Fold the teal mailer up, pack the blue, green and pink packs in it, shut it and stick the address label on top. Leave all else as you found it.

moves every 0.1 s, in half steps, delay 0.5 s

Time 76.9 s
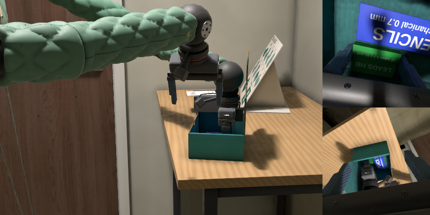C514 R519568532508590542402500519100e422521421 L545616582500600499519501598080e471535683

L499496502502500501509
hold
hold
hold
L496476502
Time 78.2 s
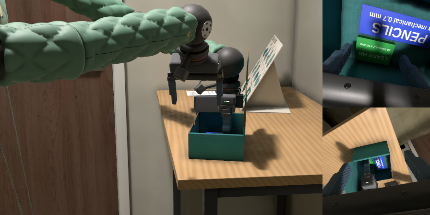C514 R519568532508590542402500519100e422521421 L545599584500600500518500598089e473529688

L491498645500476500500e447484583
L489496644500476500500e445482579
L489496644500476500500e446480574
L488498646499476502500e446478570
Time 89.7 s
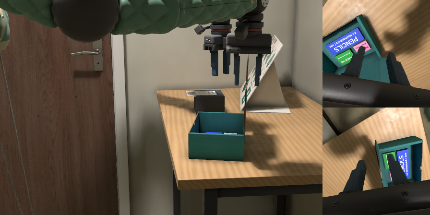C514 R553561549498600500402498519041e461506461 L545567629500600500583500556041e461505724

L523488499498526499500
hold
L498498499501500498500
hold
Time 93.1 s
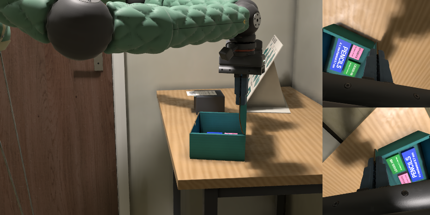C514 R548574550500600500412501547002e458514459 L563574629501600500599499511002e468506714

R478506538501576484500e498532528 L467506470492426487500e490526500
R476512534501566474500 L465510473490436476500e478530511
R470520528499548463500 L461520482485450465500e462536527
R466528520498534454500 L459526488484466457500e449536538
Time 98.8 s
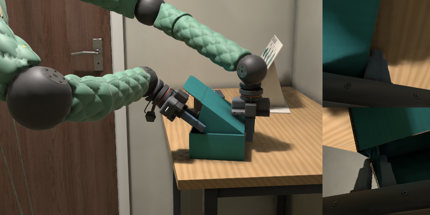C514 R527595568579559485523495597016e439546459 L563612588499600500598501481000e484514678

R464458531420440517504e579398524
R470462533414436518500e579392534
R471462531411434518503e579382541
R471462531414436518500e575378550
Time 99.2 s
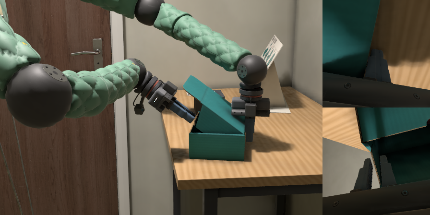C514 R516586571579559485514507599016e443539458 L563612588499600500598501481000e483514678

R477458533417440517505e569378558
R497448539431450515500e558388563
R518440544450462512500e546402557
R532444537474480506500
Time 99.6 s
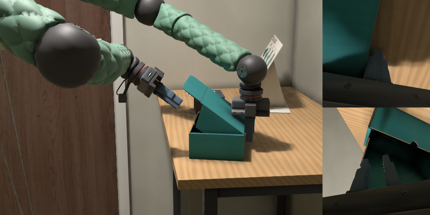C514 R509579577579559485476552582025e455524462 L563613588499600500598501482000e484514678

R532460525
R518478510
R503490502500500500503
hold
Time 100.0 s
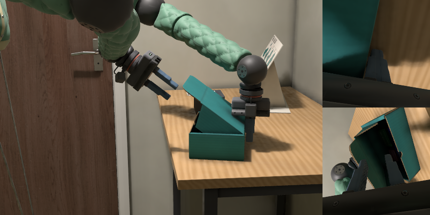C514 R505571584579560485445579526033e469500473 L563613588499600500598501482000e483514678

hold
hold
hold
R498496499
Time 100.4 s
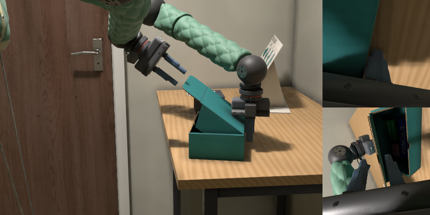C514 R511563590578560485441580511033e473490479 L563613588499600500598501481000e484514678

R502502497501500498492
R516516494501498498500
R529532493501498496482
R540536492
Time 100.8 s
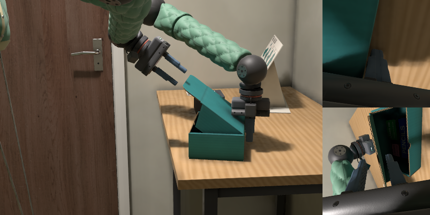C514 R511563590578560485441580511036e473490480 L563613588499600500598501482000e483514678

R539532490501498498494e497514500
R529520493
R516510494500500500488
R504502498
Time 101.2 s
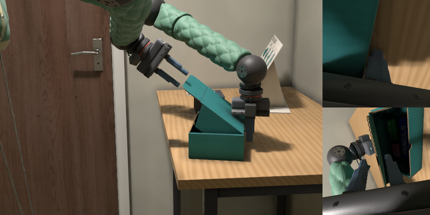C514 R514565589579560485441580511022e473491479 L563613588499600500598501482000e483514678

R500502497498500496500
R494510498495502482500
R491516499494502467500
R491520499491502450500e506536548
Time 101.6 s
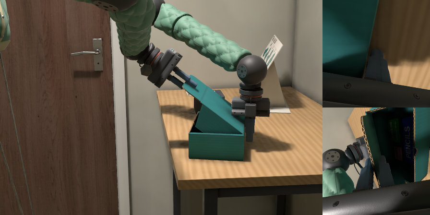C514 R521572588580559486442581511003e472493479 L563613588499600500598501481000e483514678

R494518498489502439500e506538561
R497518498486502429500e502554570
R500516497486502426500e487586554
R500518497486502429500e473606535
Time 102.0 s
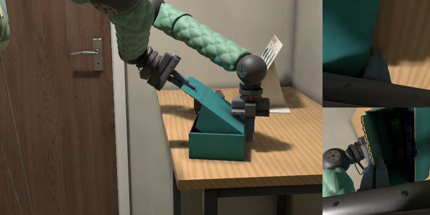C514 R521573589584552485449585510002e472494480 L563613588500600500598500482000e483514678

R498514496491502450500e466602510
R498502496499502487500e462582471
R499490494505502528500e462556439
R502480494510502559500e473518427
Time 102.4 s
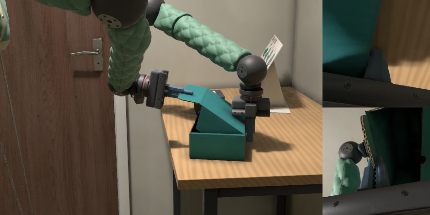C514 R520577589598510482490599502002e473502491 L563613588500600500598500481000e484514678

R501478496513502565516e484496440
R501484496509502543500e494492467
hold
R497498500
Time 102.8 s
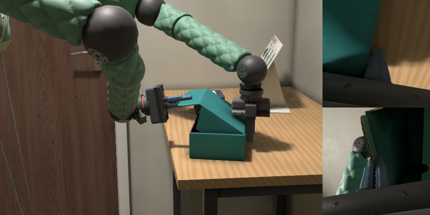C514 R519579589598487482513599498002e468520493 L563613588500600500598500481000e484515678

R492494501502500501500
R473488503502500504500
R452482506501500506500
R435478508e498506503
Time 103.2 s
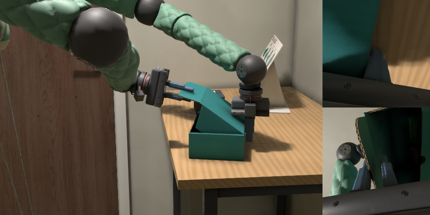C514 R520576588596522482478597504018e464521480 L563613588500600500598500481000e483514678

R438478512504500512482e498504503
R464480516509502543500e495502489
R491484516512502567500e494500481
R499488512509500550500
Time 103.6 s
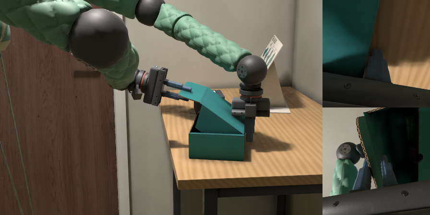C514 R517575589595524482476597505018e464521480 L563613588499600500598501482000e484514678

R498494503505498521500
hold
hold
hold
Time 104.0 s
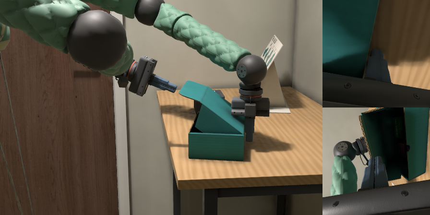C514 R508571592589543483458590509000e463522480 L563612588500600500598500481000e483514678

hold
hold
hold
R506492499
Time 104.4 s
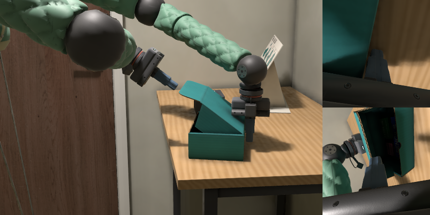C514 R508571593581557485444582511000e462521477 L563613588500600500598501481000e484514678

R514488498
R518494495
R516506494
R511514495
R501518498
R494522498
R491528499
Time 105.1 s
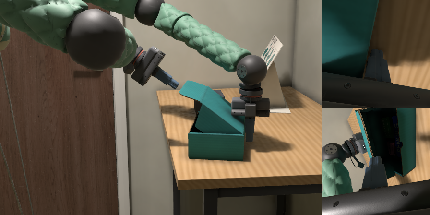C514 R509570593581557485444582511000e463521477 L563613588500600500598500481000e483514678

R494534498e495514507
R497538498
R504542498
R511546495
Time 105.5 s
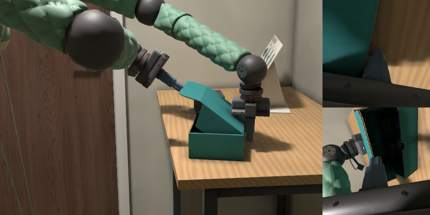C514 R511573593581557485444582511000e462522477 L563612588499600500598501482000e484514678

R519546494
R526542491
R531538490e500504507
R534530490e501502508
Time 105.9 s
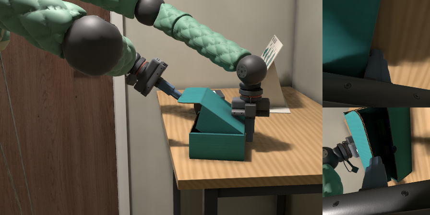C514 R510580593581557485444582511000e461526478 L563613588500600500598500482000e483514678

R532520493
R525512493
R519506494
R513502495 L497498498500500497500
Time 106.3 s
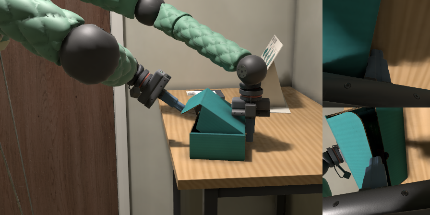C514 R514590592581557485444582511000e459529479 L563613588500600500598500482000e483514678

L501500498499500492500
R502498497 L504502498499500484500
L508506496496500478500
L511508495493502471500
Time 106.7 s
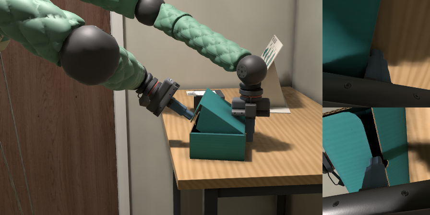C514 R520594591581557485444582511000e459529479 L563613588500600500598500482000e483514678

L513510495493502468500
R498492499499502502500 L512512496494500467500
R484474501502502511500 L508514499
R473454503504500525500 L501514498498500486500
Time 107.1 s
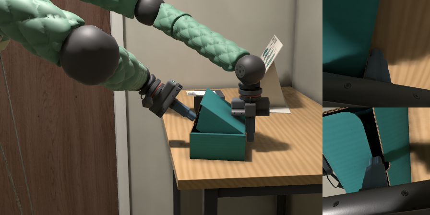C514 R522595591581557485444582511000e459529479 L564612588506600499598494482000e483514680

R490444498508500547500e511466481
R516444494511500564500e516456484 Le504504488
R543462491510500551500
R551484490508500527500
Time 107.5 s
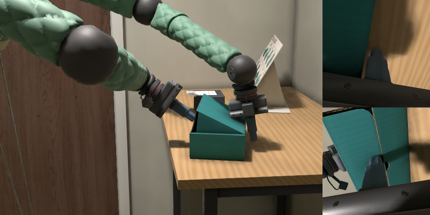C514 R521595591580558485443582511000e459529479 L567612587521598496596478482000e481515684

R535498492503500510500
R513498495
hold
hold
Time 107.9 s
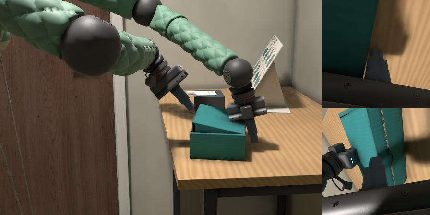C514 R520586591560579488422561515000e461523476 L567613587525597495595474482000e481515685

R498534499
R502568497500498500500 L496496499
R502576497e489534516 L488466499
R502550497e494520513 L483428503500500503500
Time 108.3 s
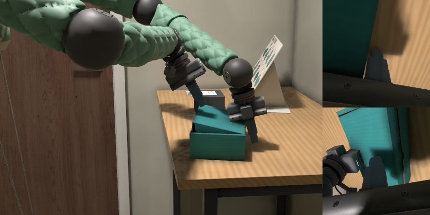C514 R528584589549587491415550516000e462521475 L567613587526597495595474482000e481515685

R497526498 L492388504505498521500
R491504499 L500376514508498535510
R480466498 L485396546506496523507
R465436490503498502500 L458440591501494498510e471472583
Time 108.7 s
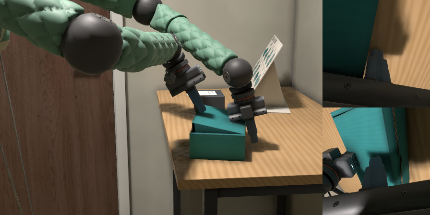C514 R528591589549587491415550516000e461524476 L567613587526597495595474482000e481515685

R466422454514496512500 L439472618499494477500e440482627
R472430412522496521500 L431484623499494467510e428486630
R483440378530494526500 L429492619499494463500
R490448364534492529500 L430492617498496462504
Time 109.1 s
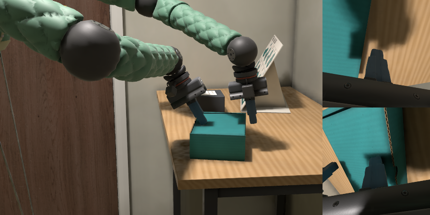C514 R528598589549587491415550515000e460526477 L566595589514599498597485482000e483505687

R496454363534492529500e424470371 L433492617498496462500
R495456367534494529500e426468387 L433492619498494462505
R495454374532494527500 L432492621498494462500
R495456379530494526500 L430492624498494462504
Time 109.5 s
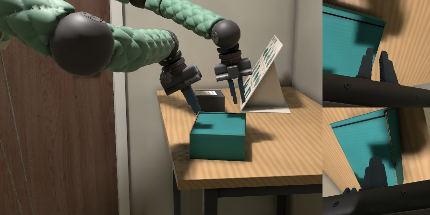C514 R523585581543590499411543517000e456521463 L556587610525597498596475486014e473499711

R494462401527494521500 L428490623498494462500
R495474428518496515500 L429488622498494462505
R498486462511498508500 L431488620498496462500
L431490620498496462504
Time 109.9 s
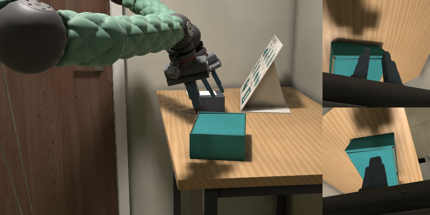C514 R521574551522594525404517520000e436513430 L541585637553585498584447491023e444497743

R500498497 L429490622498494462500
L435490618498494462504
L445506610498496462500
L460526599499496467500
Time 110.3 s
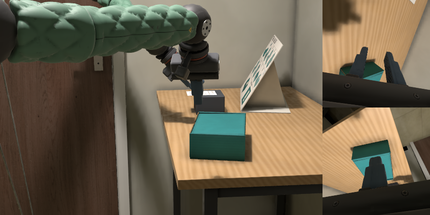C514 R520568534509591540402502518000e427512420 L528583660572570499570428495032e424494757

L492542560499498480500
L516548523e534530487
L519532501500498497500e535532485
L510508497e520516492
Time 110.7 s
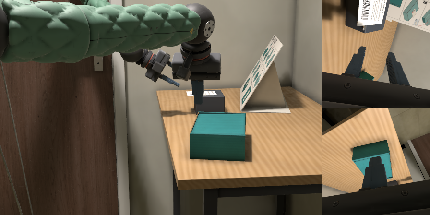C514 R520567532508590542402500518000e426512419 L513582688589546501546411499040e398484769

hold
hold
hold
hold
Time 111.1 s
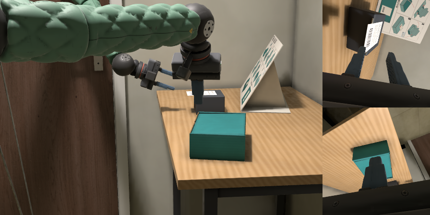C514 R520567532508590542402500518000e426512419 L511590698594535502535406501040e398486768

L528522498500502500500
L557540499
L567534498
L554514499502500501460
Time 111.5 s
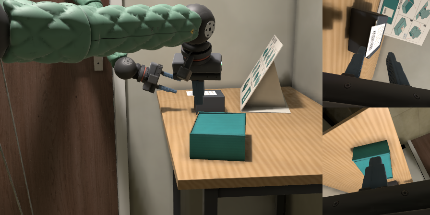C514 R520568532508590542402500518000e426512419 L513591699594534503534406501040e399487768

L530500499
hold
hold
hold
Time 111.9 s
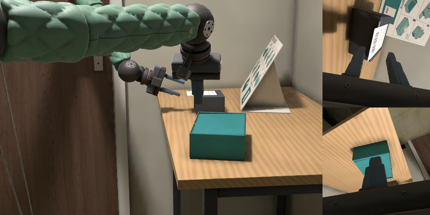C514 R520568532508590542402500518000e426512420 L518596698594534502534406501040e403491766

hold
hold
L497498498
hold
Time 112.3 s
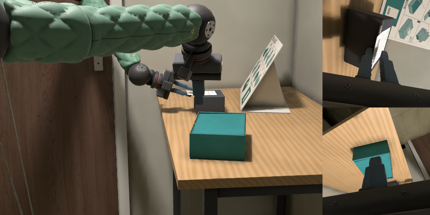C514 R520568532508590542402500518000e426512419 L526598699594535502535406500004e407494764

hold
L494484498
L490468498
L487452498
